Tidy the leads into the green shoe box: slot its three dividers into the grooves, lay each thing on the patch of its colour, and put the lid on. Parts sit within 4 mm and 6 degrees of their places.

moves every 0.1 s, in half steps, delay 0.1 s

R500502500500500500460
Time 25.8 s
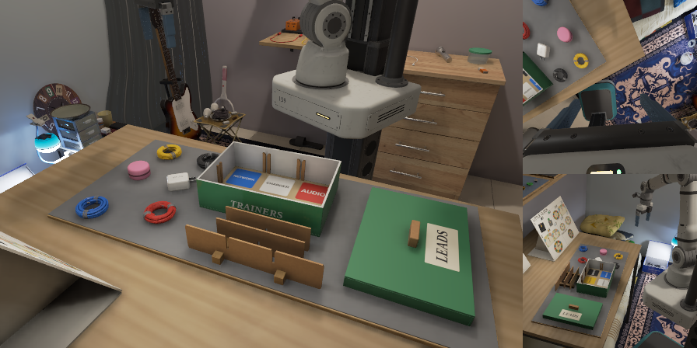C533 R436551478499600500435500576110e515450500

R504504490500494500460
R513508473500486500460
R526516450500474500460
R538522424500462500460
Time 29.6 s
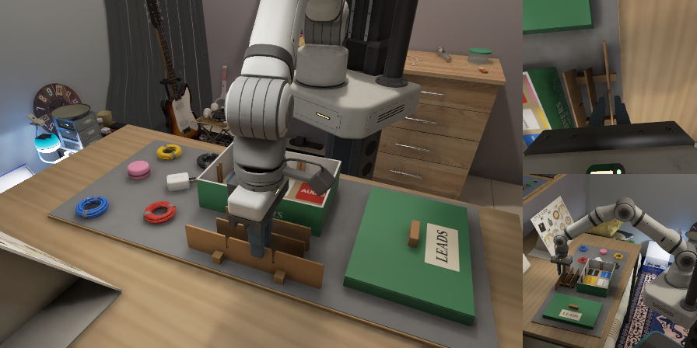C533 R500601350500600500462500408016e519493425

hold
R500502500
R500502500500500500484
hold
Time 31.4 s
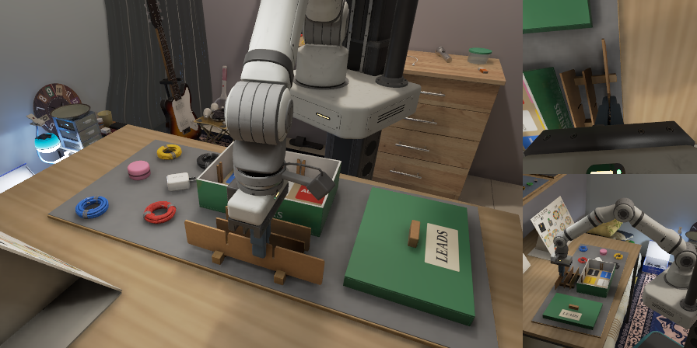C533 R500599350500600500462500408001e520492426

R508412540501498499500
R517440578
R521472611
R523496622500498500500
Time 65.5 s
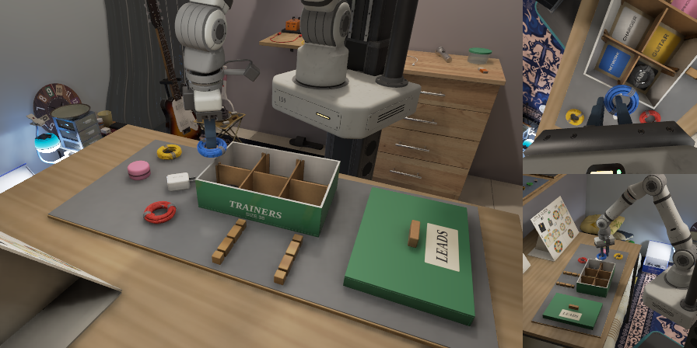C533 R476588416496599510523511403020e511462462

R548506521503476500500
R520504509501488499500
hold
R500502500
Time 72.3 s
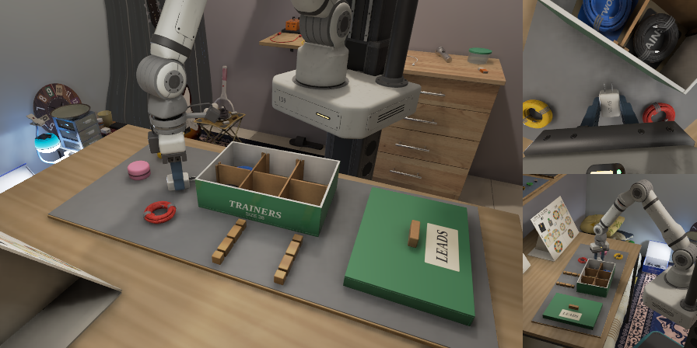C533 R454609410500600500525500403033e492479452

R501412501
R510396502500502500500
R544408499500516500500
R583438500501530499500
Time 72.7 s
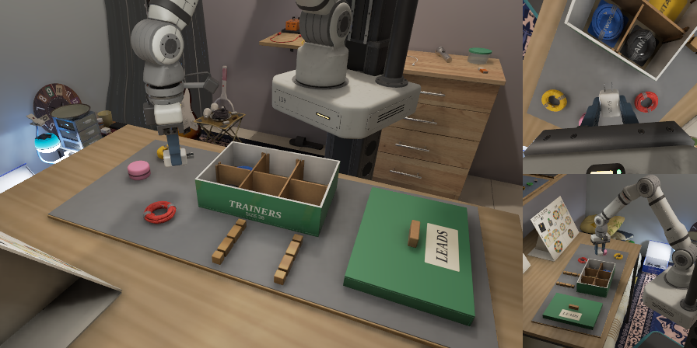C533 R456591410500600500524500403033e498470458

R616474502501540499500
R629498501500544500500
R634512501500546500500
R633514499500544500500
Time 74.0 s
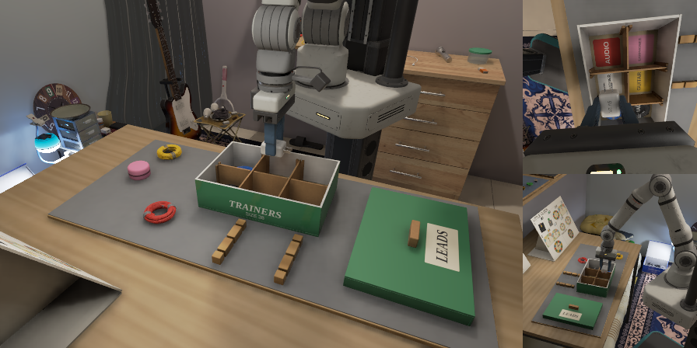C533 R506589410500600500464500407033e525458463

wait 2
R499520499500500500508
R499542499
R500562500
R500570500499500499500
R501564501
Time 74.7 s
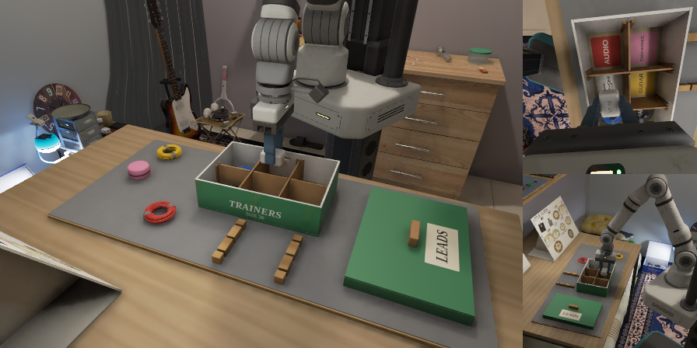C533 R506597410500600500464500407033e522463455

R500552500
R500538500
R500528500
R500516500
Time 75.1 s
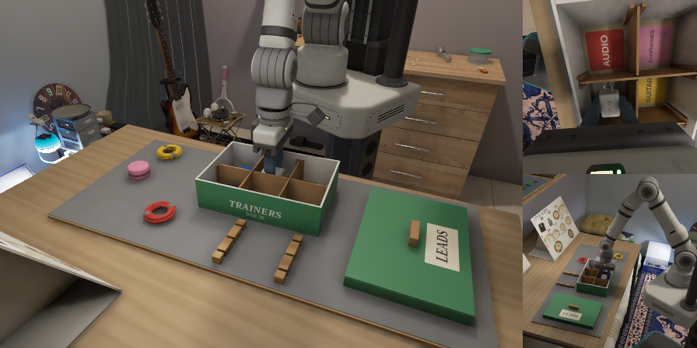C533 R506607410500600499464499407033e520467449

hold
hold
R500502500500500500510
R500502500500500500506
hold
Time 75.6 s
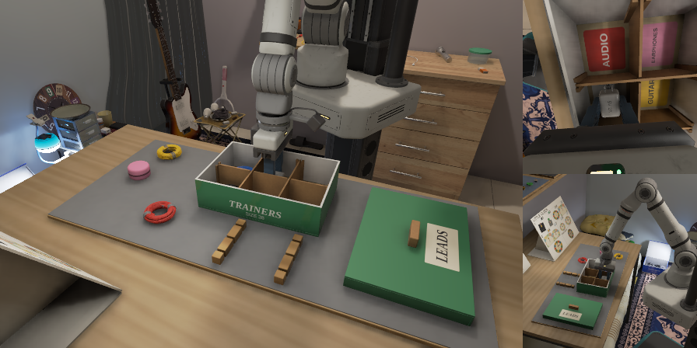C533 R506608410500600499464499407033e519468449

hold
hold
hold
R500474500
R500442500
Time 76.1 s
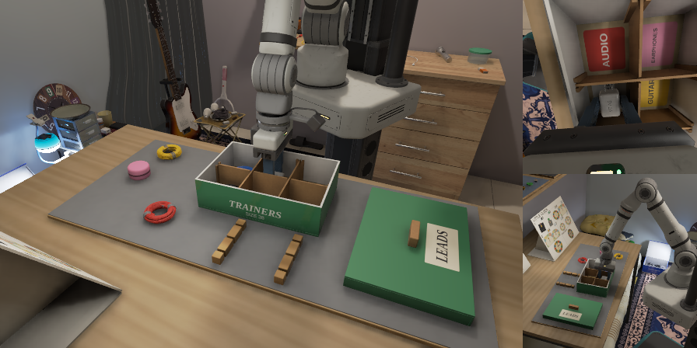C533 R506608410500600499464499407039e520468449

R496406501
R486392505500498500497
R444416523501494499500
R403458544503492500497
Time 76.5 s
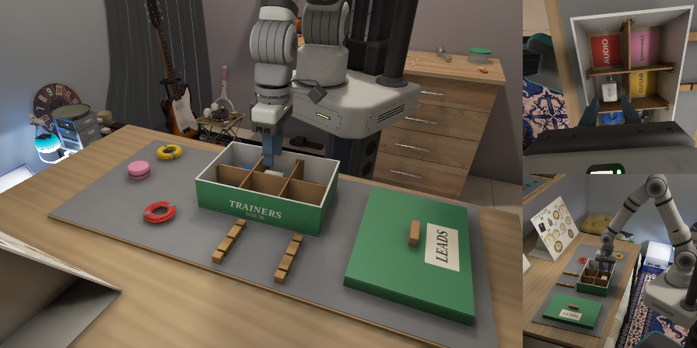C533 R505592410500600499465499406036e524459461

R376496556503490500500
R370510559501488501500
R369514560500488500500
R366516560500488500500
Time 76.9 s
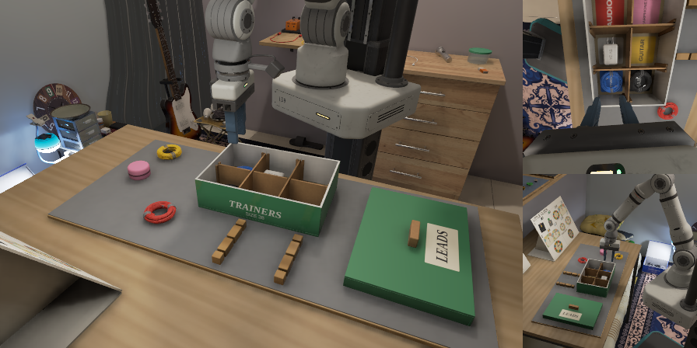C533 R483587420501600500471500404033e515457469

R366516560501488501500
R372516560501488501497
R383514555501490501500
R399514545501492501500
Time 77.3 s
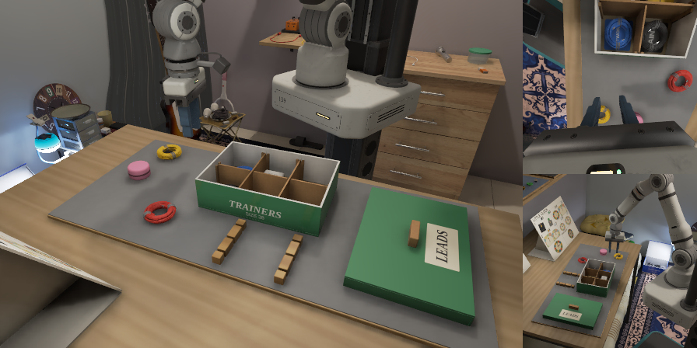C533 R454589433501600500480500402030e498462473

R427512531501494501500
R454508519500496503500
R481504510
R493502504
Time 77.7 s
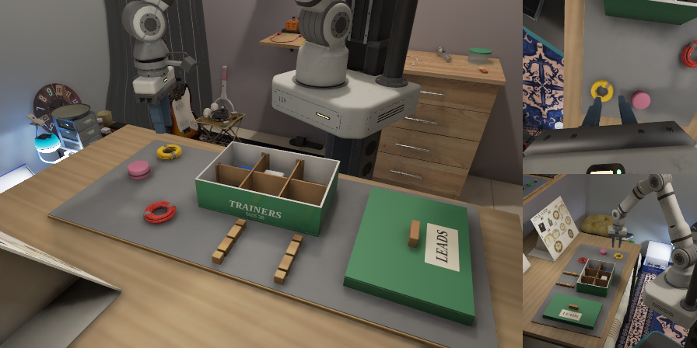C533 R441590439501600500484501401030e493465474

hold
hold
hold
R501502499500498500500
hold
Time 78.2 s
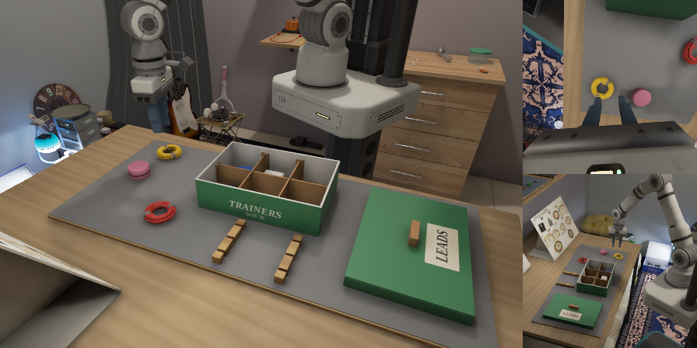C533 R440590439500600500484500401030e492465474

hold
hold
R501524501
R499546501
R499566501
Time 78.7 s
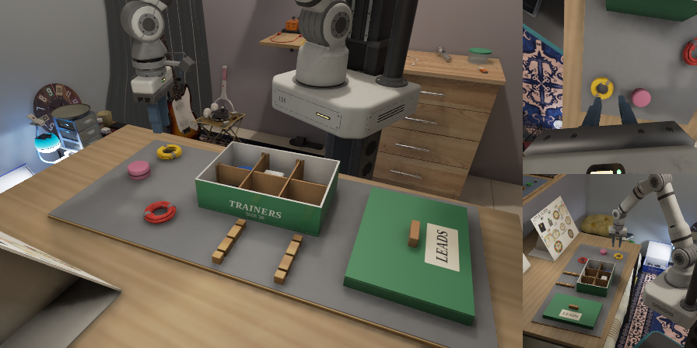C533 R441591439500600500485500401030e492466474

R497568500
R501560501
R500546500
R500536500
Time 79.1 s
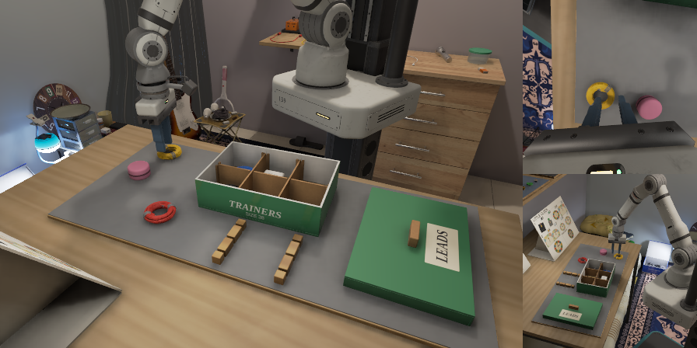C533 R440604439500600501485501401030e485472470

R500532500
R500522500
hold
hold
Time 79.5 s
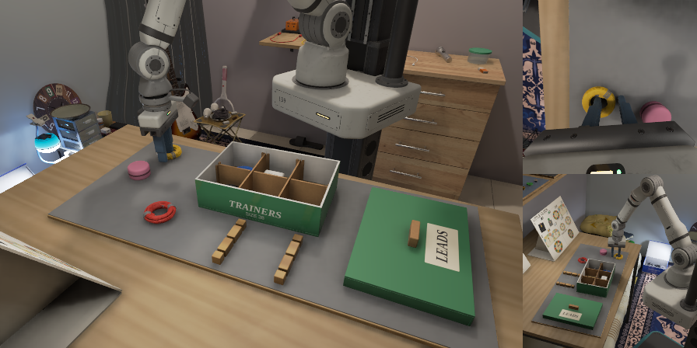C533 R440610439500600500485500401030e482476468

R501500501500500500485
hold
R500502500
hold
hold
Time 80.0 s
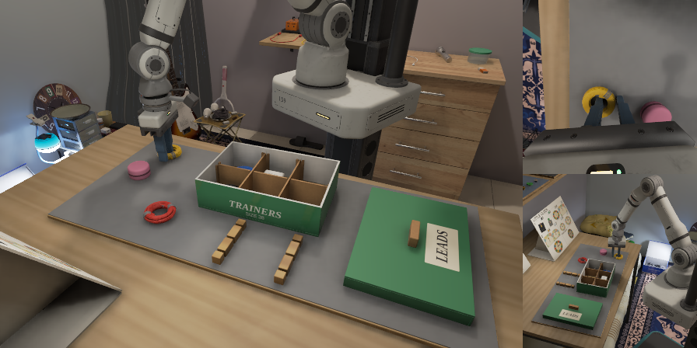C533 R440610439500600500485500401021e482476468

hold
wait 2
R500476500
R500446500
R500406500
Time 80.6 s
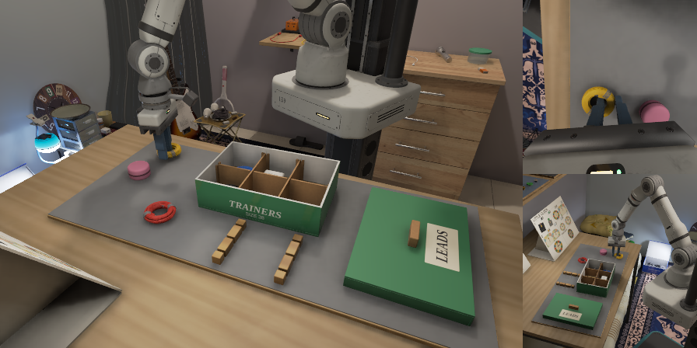C533 R440607439500600500485500401020e483475468

R507390496499498499500
R534404469497490500500
R569436439494482500500
R595474417494476500500
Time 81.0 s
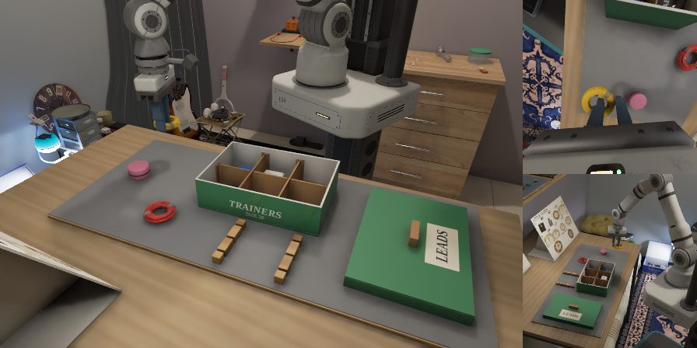C533 R444588436500600499489499401020e494464474

R603496411493474498500
R606508408493472498500
R608508407492472500500
R609508406492472500500
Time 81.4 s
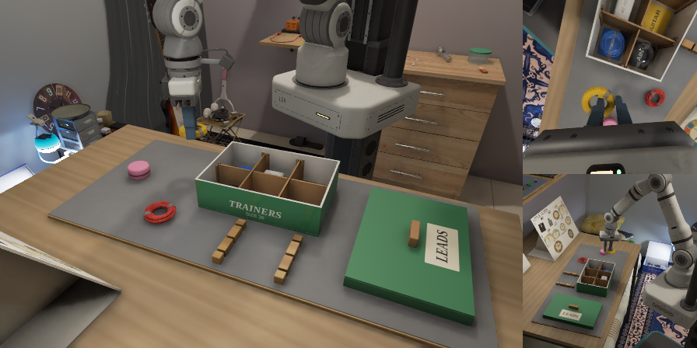C533 R468586415500600494509494401020e508461467

R608508407492472497500
R608510407492472497500
R606510408492474497500
R596508418492476497500
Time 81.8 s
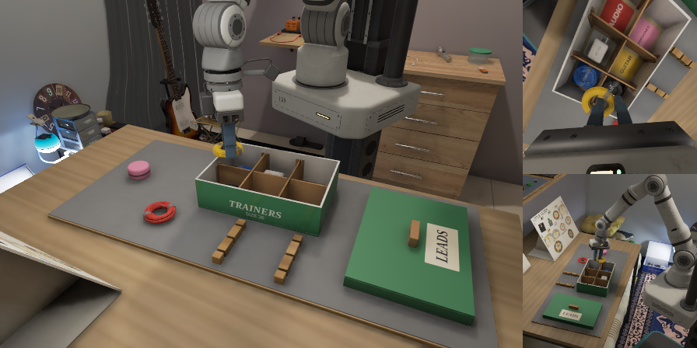C533 R490587397503599489528489405020e516462459

R579508432494480497500
R555506453496486499500
R533504471496492499500
R516504488499496499500
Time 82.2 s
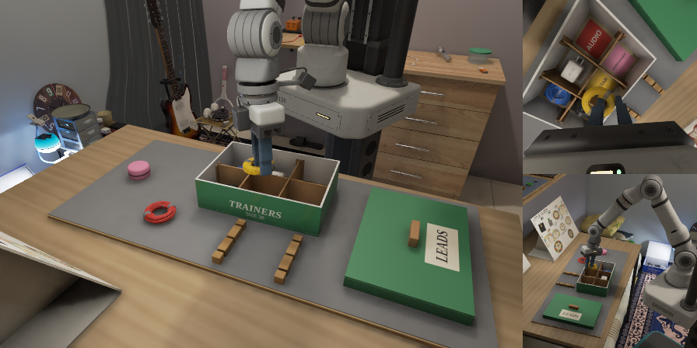C533 R502588387505599487538486409020e521464454

hold
hold
hold
hold
hold
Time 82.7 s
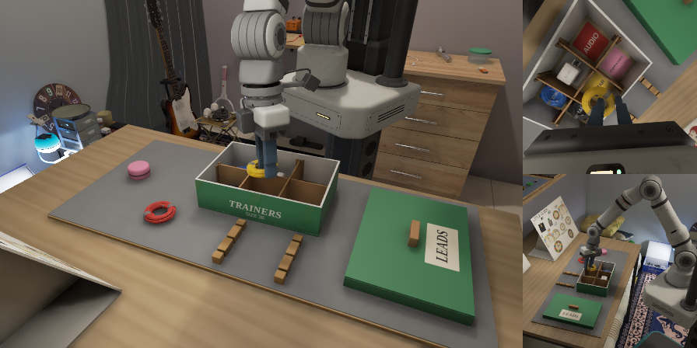C533 R503588386506599487538485409020e521464454

hold
R497520500500500500508
R497540500
R499560499
R500568500
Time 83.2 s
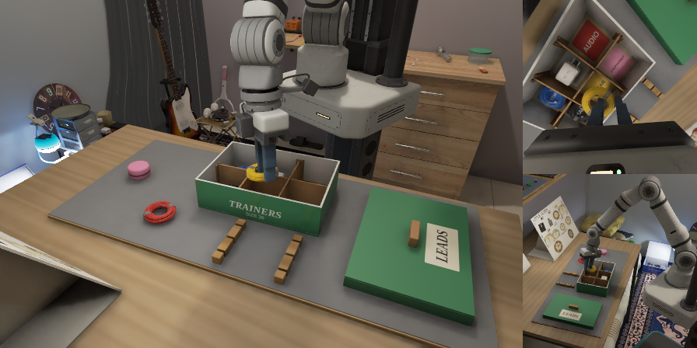C533 R502591386506599487538485409020e520466451

R500566500
R500554500
R500540500
R501528501
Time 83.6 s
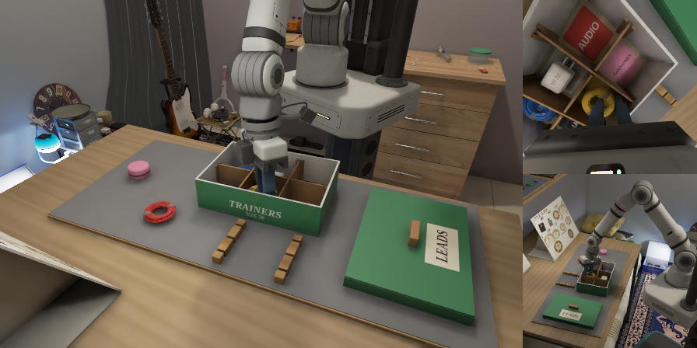C533 R502605386506599487538486409020e517473443

R500516500
hold
hold
R500504500500500500510
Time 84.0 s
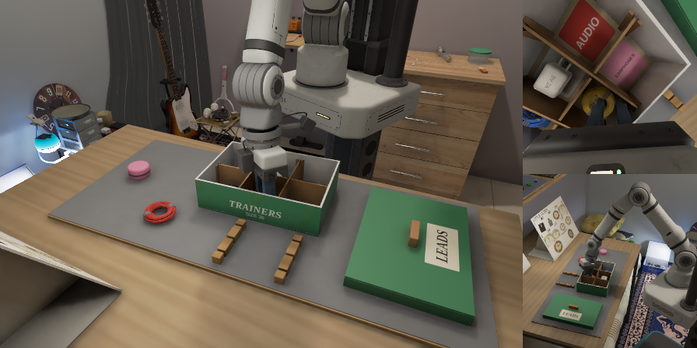C533 R502607386506599487538486409020e517474442

R500504500500500500503
hold
hold
hold
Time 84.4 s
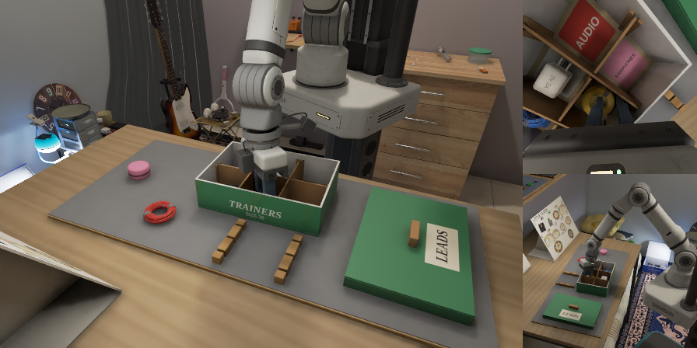C533 R502607386506599487538486409023e517474442

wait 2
R500478500
R500450500
R499416501
R491402503500504500508
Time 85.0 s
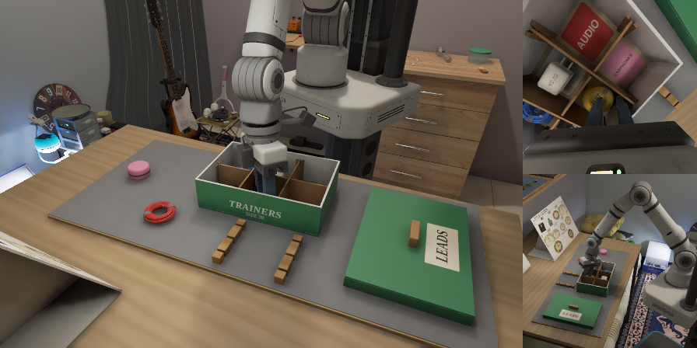C533 R502603386506599487538486409023e518471445

R455418505503518500500
R412452507507532502500
R382488508510542502500
R373508509511546503500
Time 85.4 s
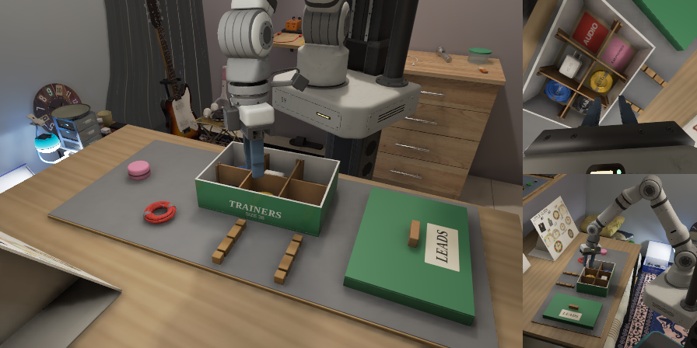C533 R494587387504599488528487405031e518465454

R371516511511548503500
R372518512510548502500
R385516511508544500500
R404514510508536500500
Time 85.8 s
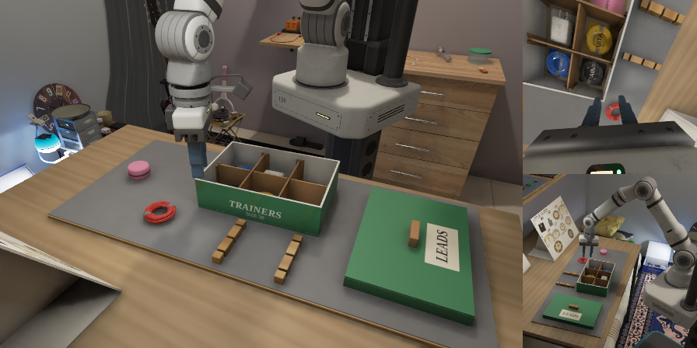C533 R468588389500600495496495400031e506471451

R431510506506526500500
R456508503504518499500
R479506501
hold
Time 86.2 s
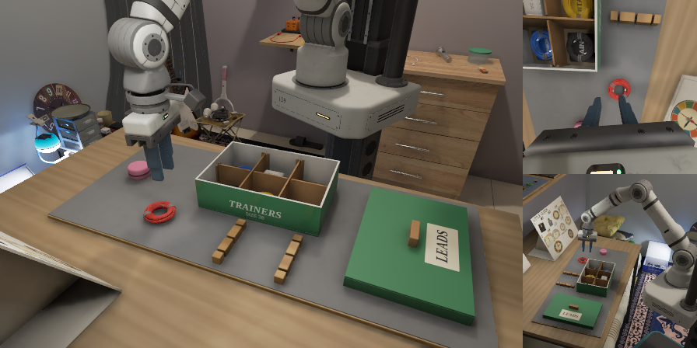C533 R453590390501600499476499403031e497477450

hold
hold
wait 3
R499522501501500501500
R497544500
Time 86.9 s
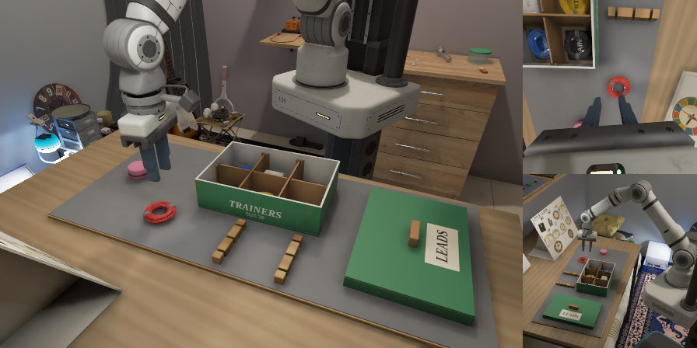C533 R452591390501600500475500403031e496478449

R497564500
R497566497
R499558501
R499546499
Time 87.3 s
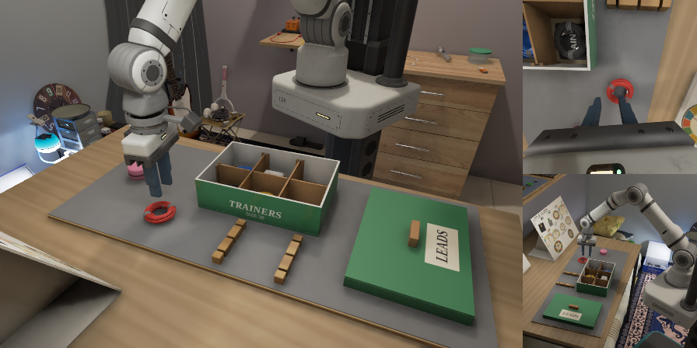C533 R451602390500600500475500403031e493485445

R500538500
R500532500
R501520501
hold
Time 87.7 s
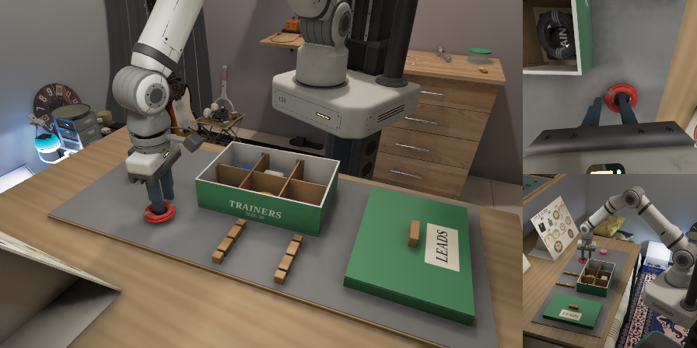C533 R451609390500600500475500403031e491488443

hold
R500502500500500500484
hold
hold
